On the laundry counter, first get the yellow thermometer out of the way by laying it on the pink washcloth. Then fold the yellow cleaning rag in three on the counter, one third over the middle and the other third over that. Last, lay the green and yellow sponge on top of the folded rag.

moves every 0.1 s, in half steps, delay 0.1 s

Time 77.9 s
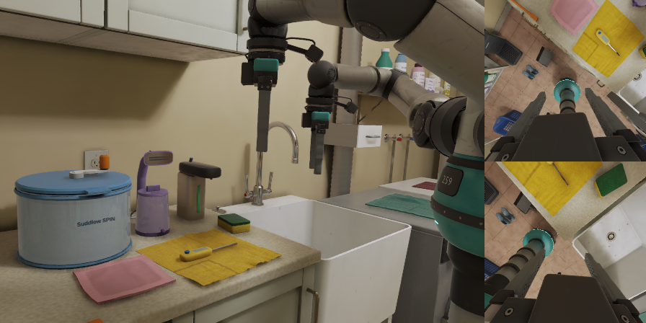C508 R548534483499600500506500600080e607476518 L511515414500600500506500600080e539467353

hold
R499500502
R492504504498500503500
R481510509494500508500
R469516515491498513500
R459522520488496516500
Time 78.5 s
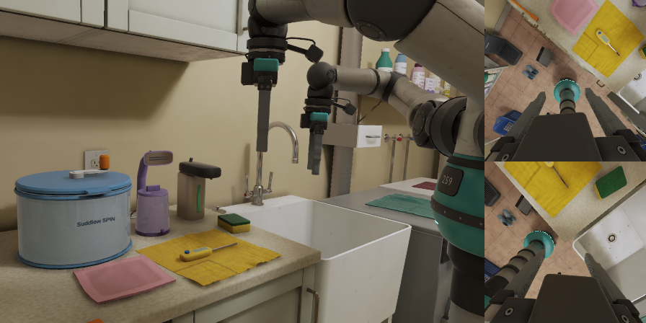C508 R546535484496600498506502600080e607479519 L511515413500600500506500600080e539467353

R449530520487494518500
R438538517488492521500e491574513
R430546511488488523500e480584510
R423550501488484523500e472592505
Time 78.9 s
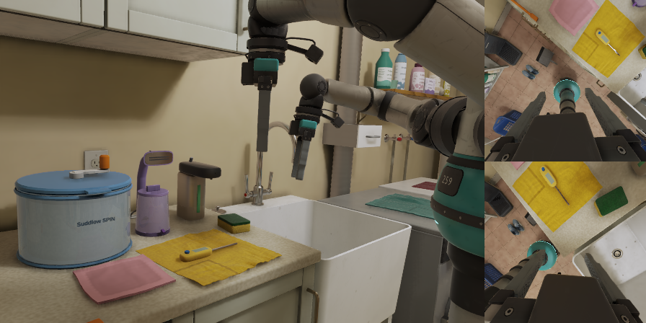C508 R535541488484598488500512599080e606493522 L511515414500600500506500600080e539467353

R418554488492482521500e456592496
R414552472496478522500e443586486
R412548458499474522500e440572481
R417542450502474518500e434560475
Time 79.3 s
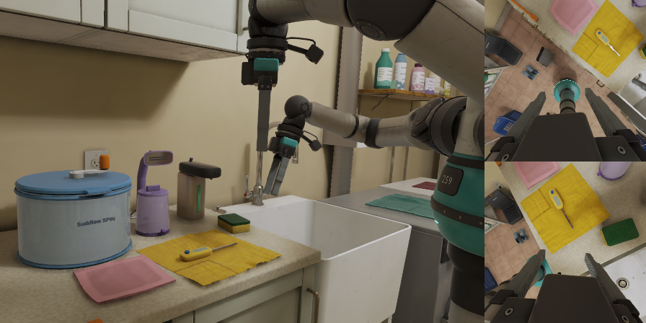C508 R518552486471593478484518597080e597513521 L511515414500600500506500600080e539467353

R423534447504474518500e437548472
R433526446507476517500e444536472
R446518451508480513500e452524475
R462510460506484509500e462516480
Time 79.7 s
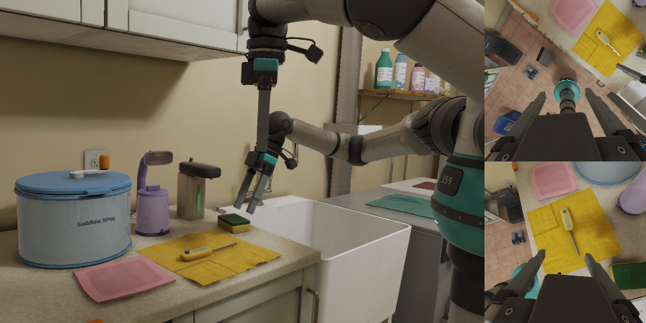C508 R501560475463589474464512592080e584524515 L511515414500600500506500600080e539467353

R476506475504490508500
R490502490502496504500
hold
hold
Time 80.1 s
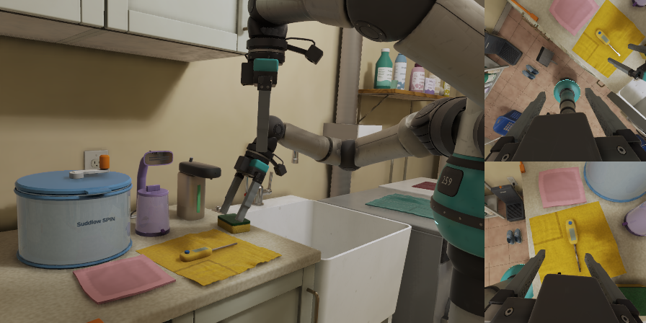C508 R496562469461588474456507589080e578526512 L511515414500600500506500600080e539467353

R490504497498496506496 L508496496
R479508495497490510488 L519490491
R465514490494482515500 L533482485
R453518486492478521493 L548474478
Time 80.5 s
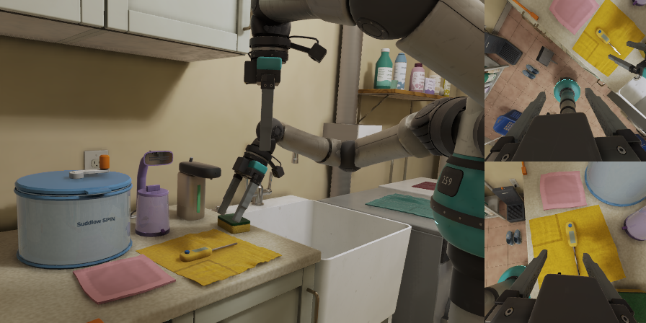C508 R493563469459587472452506588068e578527512 L513514413500600500506500600080e539467352

R448524487491476523500 L564466470
R451528487491476523497 L573462467
R459542488494482518500 L569466469
R470554491497488510500 L559472473e526478467
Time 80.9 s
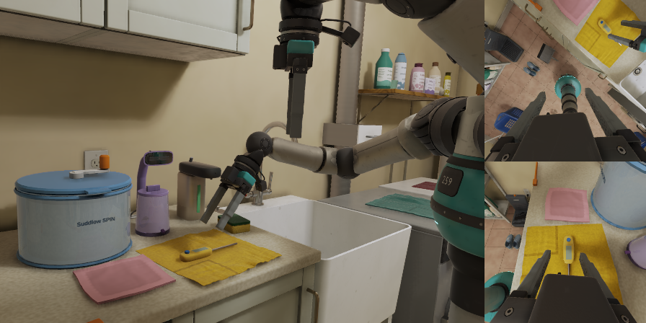C508 R483567466452577459437502578058e576532508 L525507407500600500506500600080e544463343

R482548494 L541480480
R490532497 L525486489
R497516500 L511494495
hold
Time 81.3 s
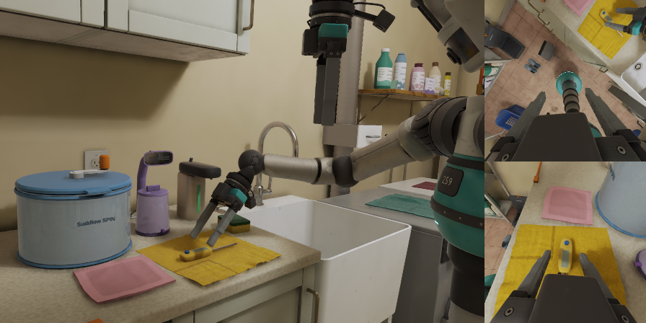C508 R478577465451575455433500574058e574537504 L535502402500600500506500600080e548459338

hold
R500500500499500502500
hold
hold
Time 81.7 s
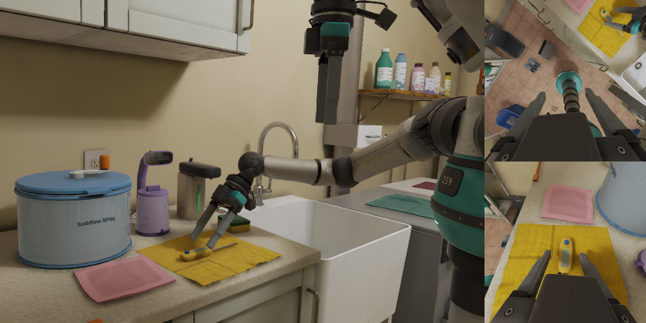C508 R478578465450574455433500574058e574537504 L535502402500600500506500600080e548459338

hold
hold
R499502502
R497506500500502500500
R497508500
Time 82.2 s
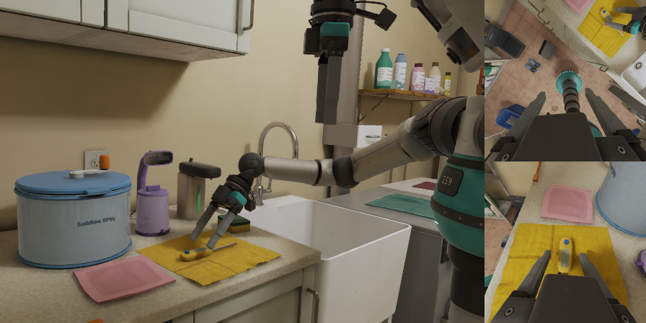C508 R478578465450574455433500574058e574538504 L535502402500600500506500600080e548459338

R497510500500502500500
R499510502500502500500
R499512502500504500500
R497512500
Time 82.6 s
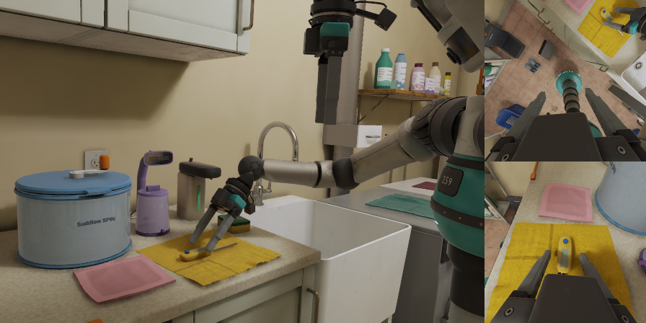C508 R478580465449574456435500576058e574538504 L535502402500600500506500600080e548459338

R497510500
R499510502500502500500
R500510500
R501512498
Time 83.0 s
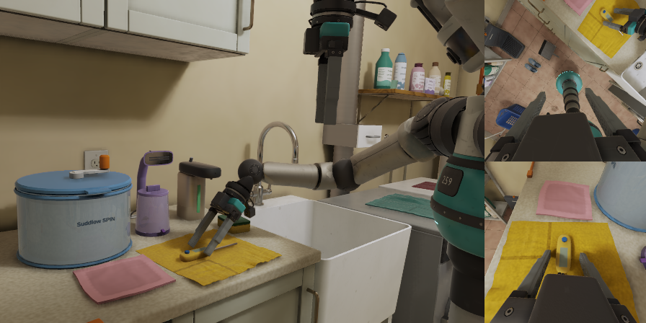C508 R477582465448574457436500577058e575539503 L535502402500600500506500600080e548459338

R500510500
R500510500
R500510500
R500510500
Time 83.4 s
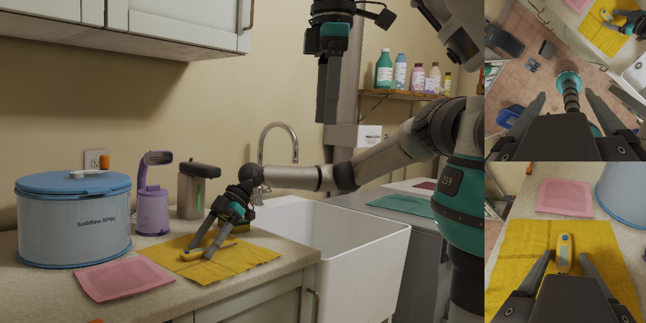C508 R477584465448574457436500577058e575540503 L535502402500600500506500600080e548459338

R500500500
hold
hold
hold
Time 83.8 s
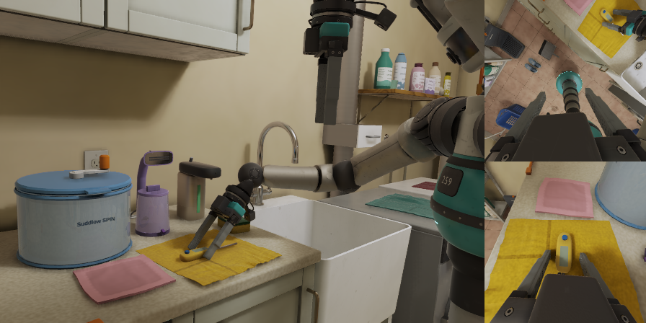C508 R477584465448574457436500577058e575540503 L535502402500600500506500600080e548459338

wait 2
R500498500500500500490
R500496500501500498490
R500494500500500500490
R500496500500500500490
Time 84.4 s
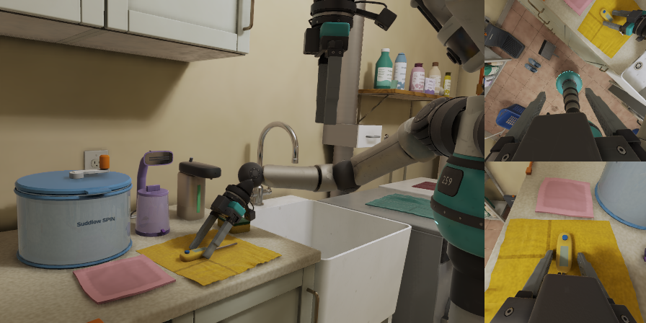C508 R477584465449574457436500577048e575540503 L535502402500600500506500600080e548459338

hold
R500500500500500500487
hold
hold
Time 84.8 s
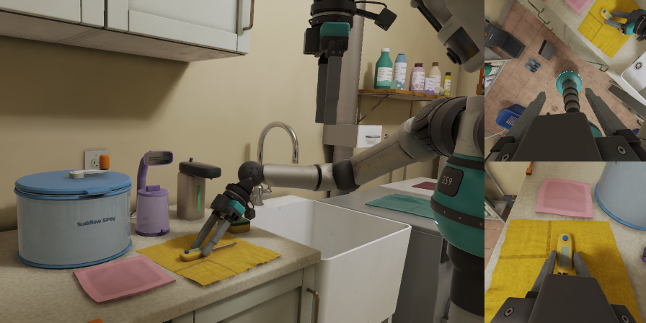C508 R477583465449574457436500577031e575540503 L535502402500600500506500600080e548459338

hold
R500500500500500500493
R500500500500500500504
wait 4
R500490500
R498476499
R492456494500504500500
R484446488500508500500
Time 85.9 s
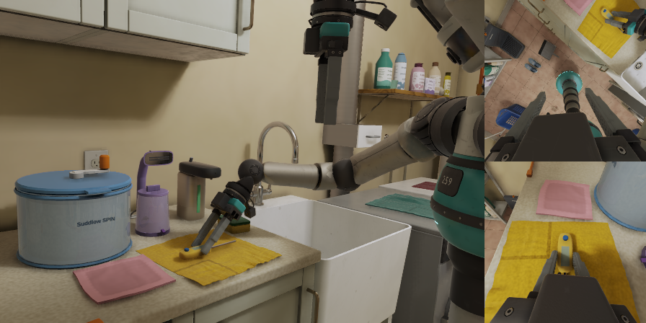C508 R477581465449574457436500577030e574539504 L535502402500600500506500600080e548459338

R463458473500520500500
R446480456500530500500
R437494447502534501500
R436496449502536501500
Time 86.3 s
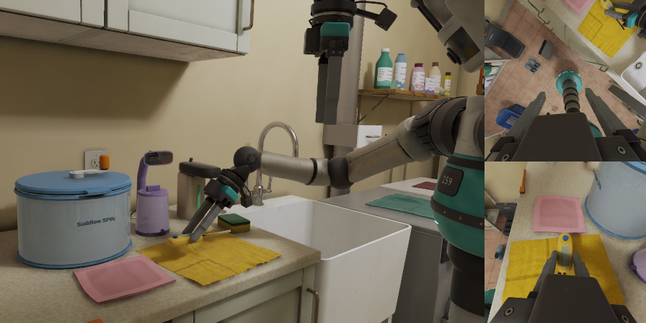C508 R470573459444574464447501585030e568538500 L535502402500600500506500600080e548459338

R436498449500536500500
R437498450500536500500
R437496450500536503500
R437496450500536503500
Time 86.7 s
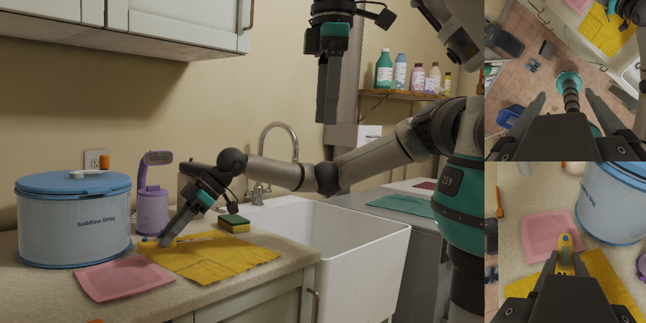C508 R456573448437575480471500596030e556540486 L535502402500600500506500600080e548459338

R437496450500536500500
R439500451500536500500
R449514458502532501500
R462530468502524501500
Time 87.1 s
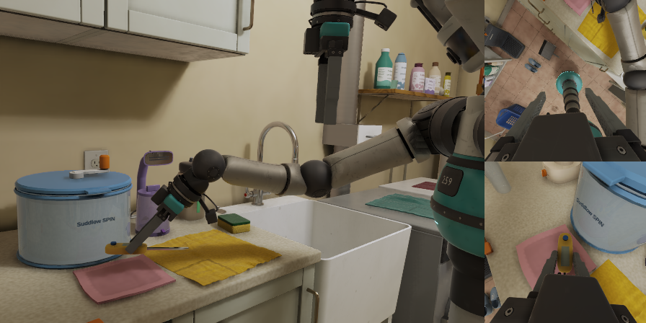C508 R443572438433575497497501600030e544536466 L535502402500600500506500600080e548459338

R480540483
R494538495
R500532503
R502522501
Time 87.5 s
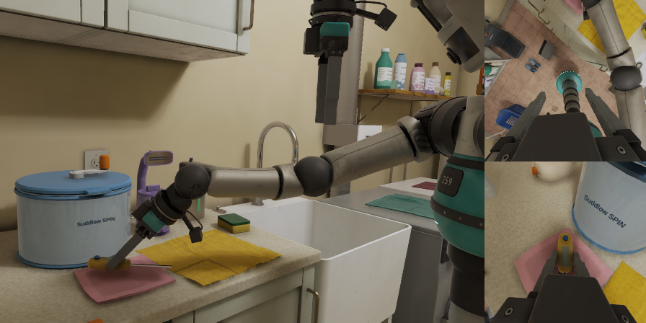C508 R438579433433574505507500600030e541533453 L535502402500600500506500600080e548459338

R500512500
R500504500500502500510
R500500500
hold
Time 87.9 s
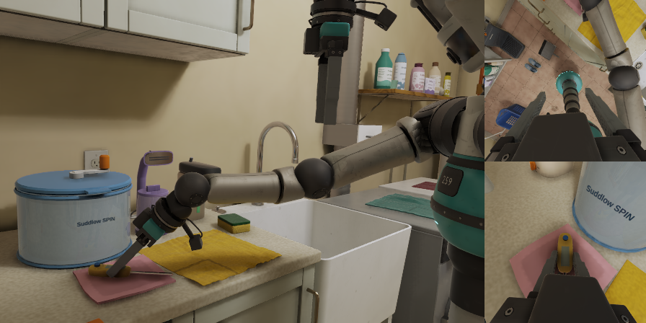C508 R438582433433574505508500600034e541534452 L535502402500600500506500600080e548459338

hold
R500500500500500500510
hold
hold
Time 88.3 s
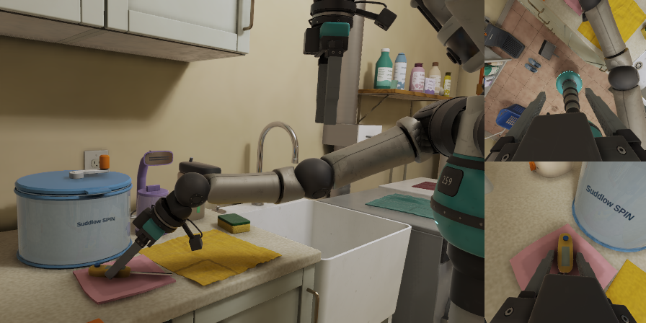C508 R438582433433574506508500600049e541534452 L535502402500600500506500600080e548459338

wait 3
R500490500
R502476501
R507456500500500497500
R517446500499498492503
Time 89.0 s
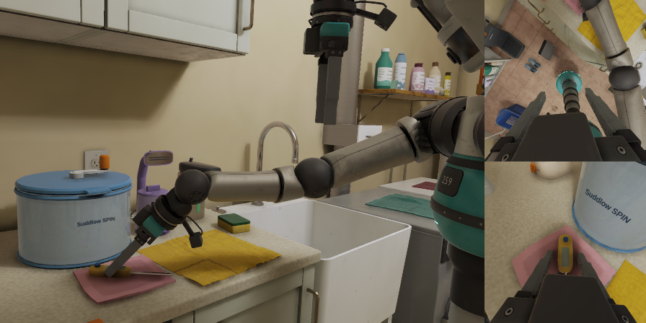C508 R438580433433574506508500600050e541534453 L535502402500600500506500600080e548459338

R542460500500496480500
R566484501499496470503
R577498499499496464500e501496523
R580504499500496463500e500494520
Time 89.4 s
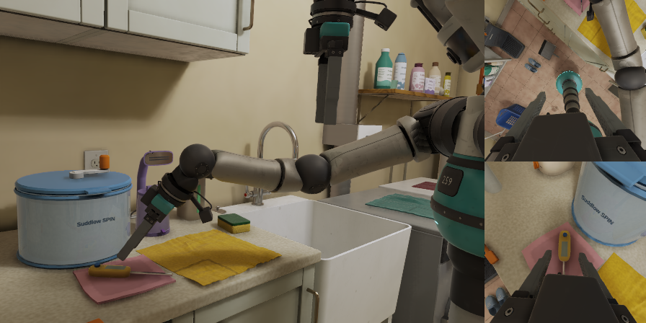C508 R446572433443582504506500600055e541532458 L535502402500600500506500600080e548459338

R580504499500496463500
R579504500500496463504
R579502500499496464500
R580502499499496464500
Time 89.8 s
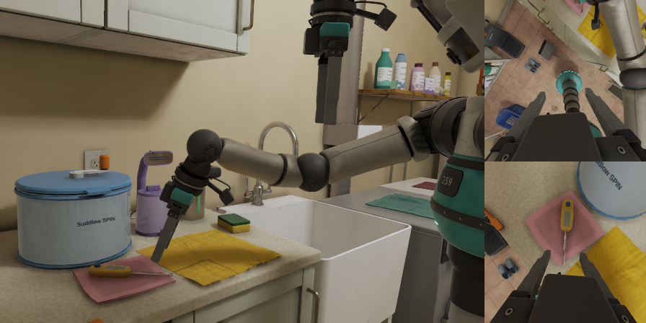C508 R463572433467594502502499600059e542532462 L535502402500600500506500600080e548459338

R580504499500496463500
R574506499499496464503
R557524499498498472500
R537542500500498483500
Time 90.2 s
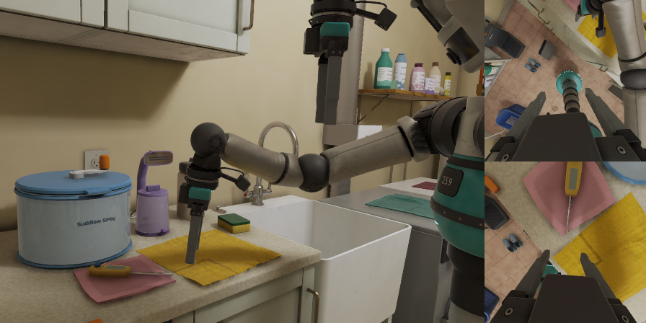C508 R480573432492600500499500600062e542533463 L535502402500600500506500600080e548459338

R518542498
R506530499500500497500
R499516502
hold
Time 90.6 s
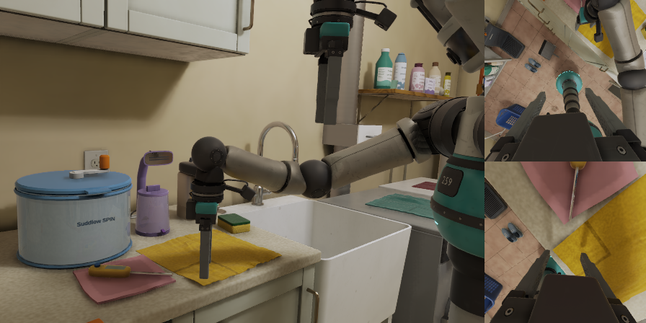C508 R485581432500600500498500600062e544536462 L535502402500600500506500600080e548459338

R500500500
hold
R500502500
R497510500503502500500
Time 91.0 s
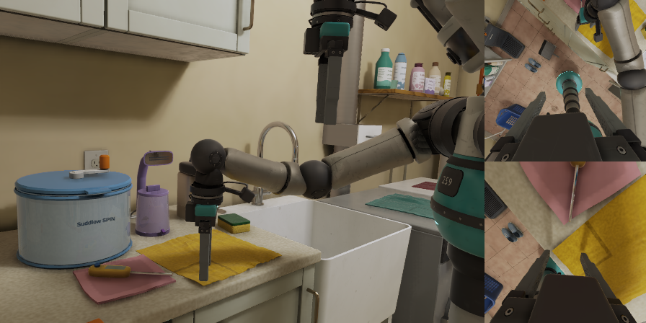C508 R485581432500600500498500600062e544536462 L535502402500600500506500600080e548459338

R497518498
R495522496
R498522499502500501500
R500516500
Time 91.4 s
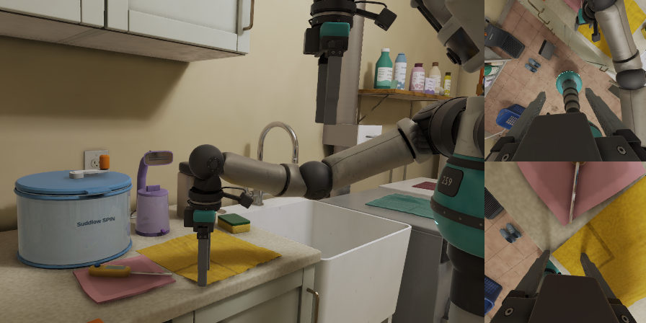C508 R484585432500600501499499600062e544537461 L535502402500600500506500600080e548459338

R500512500
R500510500
hold
hold
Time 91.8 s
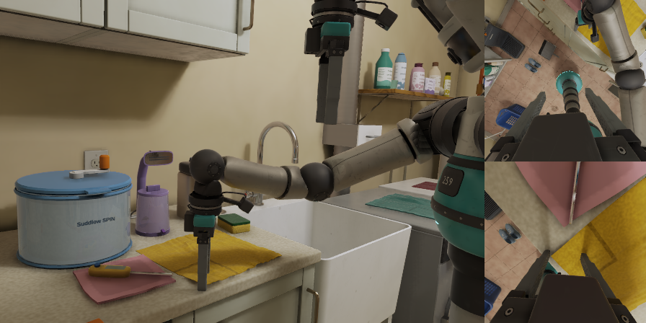C508 R484586432499600501499499600062e544537461 L535502402500600500506500600080e548459338

R500510500501500498500
R502510501
R502508501
R502508501498500499500
hold
R502510501
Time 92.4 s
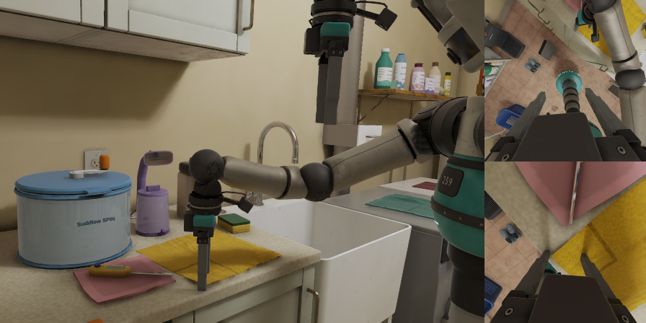C508 R484586432500600500499500600062e544537461 L535502402500600500506500600080e548459338

R500510503501500498491
R501510508
R502510514501500498490
R503508517501500498490
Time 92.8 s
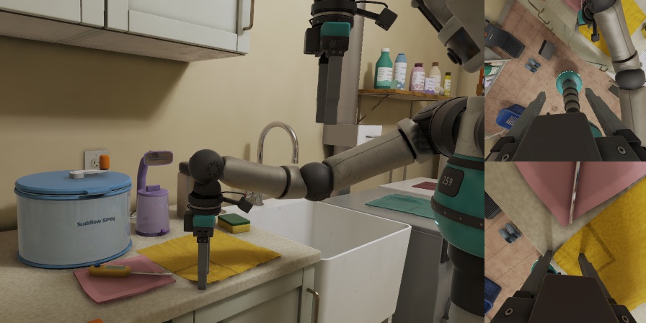C508 R484586433500600501499499600049e544537461 L535502402500600500506500600080e548459338

R503510517501500498490
R501510516500500500490
R502510514500502500490
R502510514501502498492
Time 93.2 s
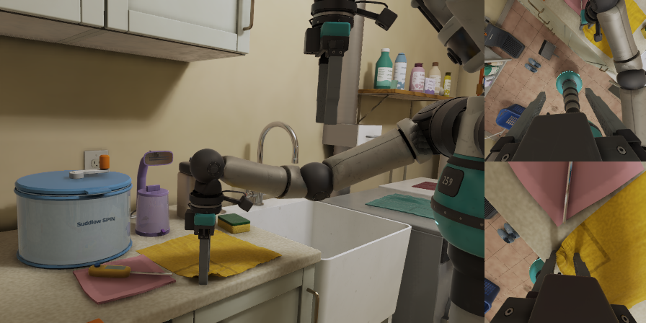C508 R484586435499600502499498600028e544537463 L535502402500600500506500600080e548459338

R501510513500500497490
R502510514
R502508511500500500491
R502508514
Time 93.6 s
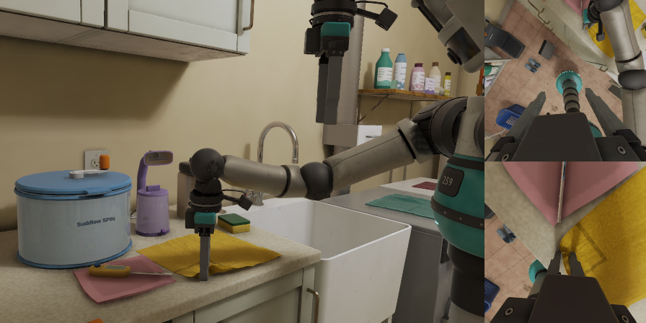C508 R484586438500600502499498600013e545537464 L535502402500600500506500600080e548459338

R502510511
R501510513500500497495
R501510513
hold
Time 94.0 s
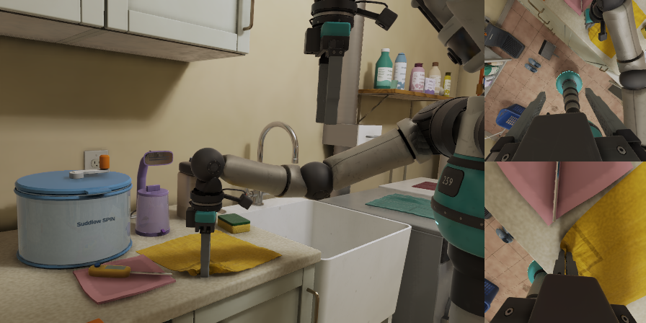C508 R484586439500600502499498600002e545538465 L535502402500600500506500600080e548459338

hold
hold
R501500508493502500500
R502490514484502498500
R503476520474500498500
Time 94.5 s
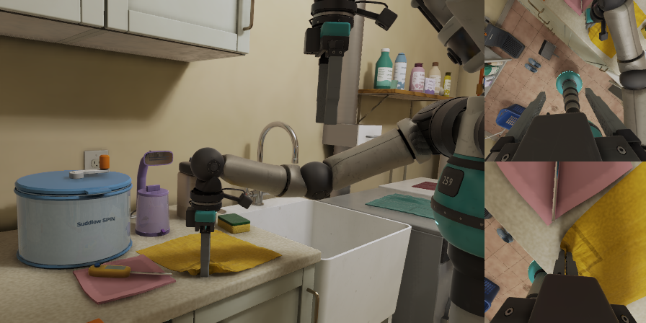C508 R484586440500600500499500600002e545538466 L535502402500600500506500600080e548459338

R506466526468500499500
R512468538473510500500
R513476547483520500500
R513484547494528501500e524504545
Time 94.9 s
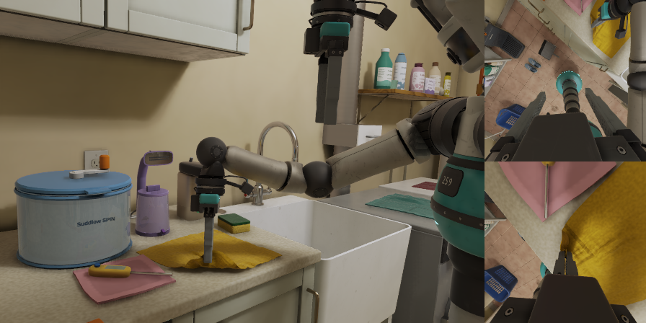C508 R485580446500598481502519598002e549538474 L535502402500600500506500600080e548459338

R511488540502534501500e522500541
R511492535504536498500e520498534
R510494534504536498500e518496533
R511492533503538500500e520496534
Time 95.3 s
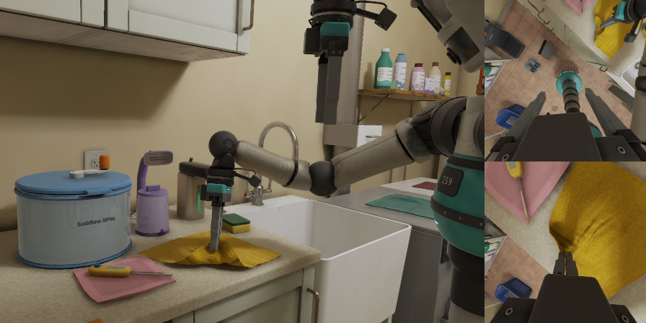C508 R488577455495598480525521595002e554539483 L535502402500600500506500600080e548459338

R513494529502538501500e523502529
R517496524500536500500e525508523
R519496521500536500500e526504526
R522498518499538502500e528500533
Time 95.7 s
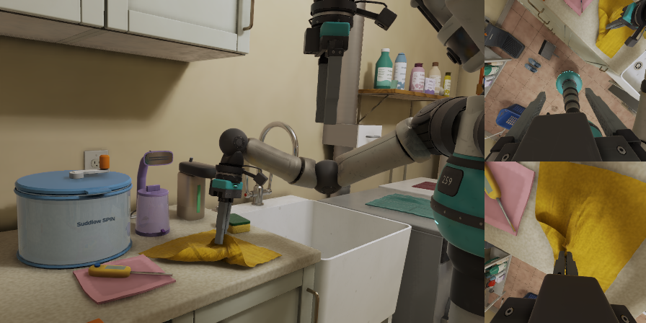C508 R491576461490598483550520585002e558539489 L535502402500600500506500600080e548459338

R523498516498538503500e531504529
R524500515496536502500e531510522
R522498514496536502500
R525500513498536503500
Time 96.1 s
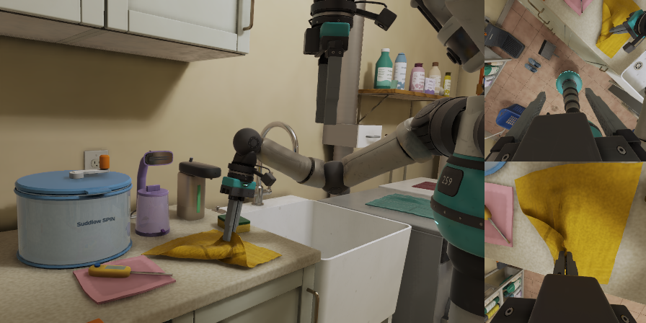C508 R496575465484598485570522568002e565540496 L535502402500600500506500600080e548459338

R528500513498536503500
R530500509496536505500
R532500511496536505500
R529500508498530506500
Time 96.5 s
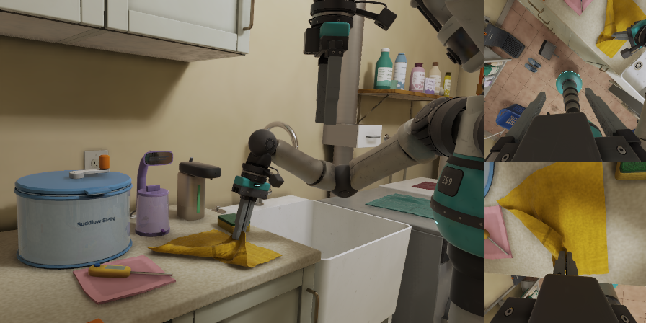C508 R502575468477597488585526546002e573543499 L535502402500600500506500600080e548459338

R521502505499522504500
R512502501499512502500
hold
hold
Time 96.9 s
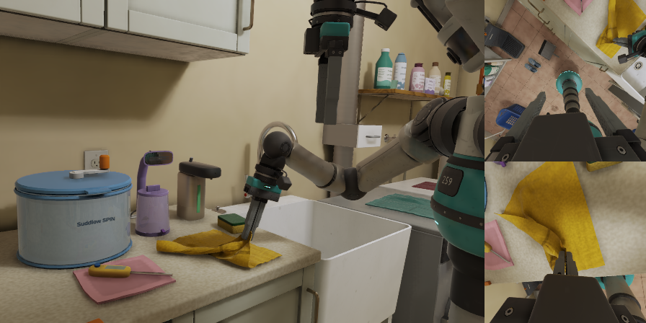C508 R506575469472596491591529531002e578545501 L535502402500600500506500600080e548459338

hold
R500500500
R500502497499504502500
R497504493499510504500
R494508488499516509500
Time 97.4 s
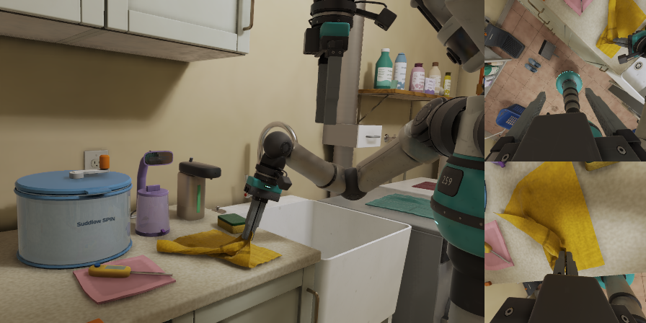C508 R506576469472596491591529530002e579545501 L535502402500600500506500600080e548459338

R490510483497522515500
R491512479497526518500
R492514477499526519500
R490514476499526519500
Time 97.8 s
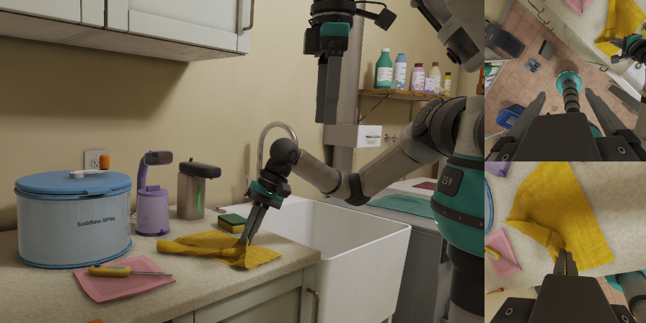C508 R505578465462592495591538515002e581549499 L535502402500600500506500600080e548459338

R489514475499526519500
R488512472500526520500
R491512469499526522500
R492508470500522520500
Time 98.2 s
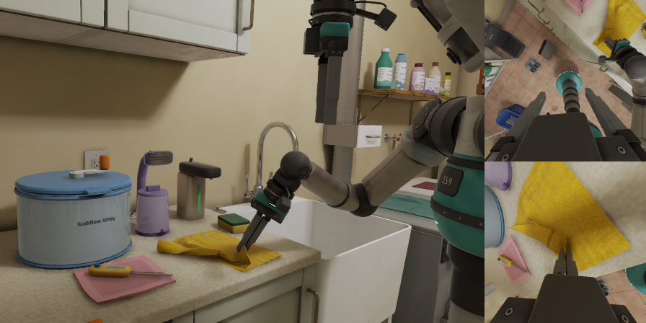C508 R502581460450586503586550498002e584555494 L535502402500600500506500600080e548459338

R494506478501516516500
R497504488501510508500
R499502494
hold
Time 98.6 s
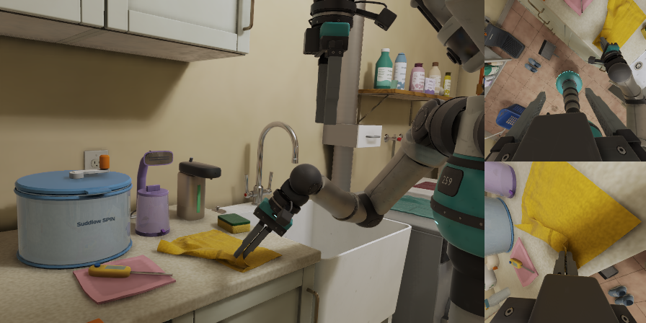C508 R501582455441580510579560488002e585560488 L535502402500600500506500600080e548459338

hold
hold
R496496499501494496500
R494490495500486490500
